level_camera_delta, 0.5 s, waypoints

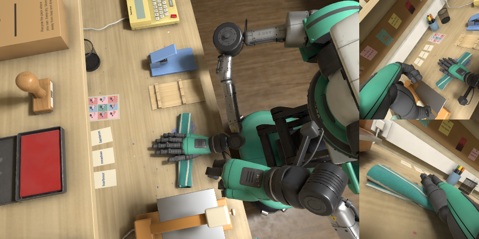R -3 932 198, -51 85 -14, -86 -50 11, 28, tips 51 105 75, 26 143 97, 5 154 102, -17 145 97, -40 123 85. L 122 604 84, 0 100 0, 96 0 -28, 60, tips 15 -9 124, 24 -84 125, 6 -84 125, -10 -41 66, -21 -39 59. Base. Camera 1651, 0 94 35, 100 0 0

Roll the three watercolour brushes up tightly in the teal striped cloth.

R516501499500500500501t501500499i500500500m500500500r500500500l500499500 L500500500500500500501t500500500i500500500m500500500r500500500l500500500 B500500500
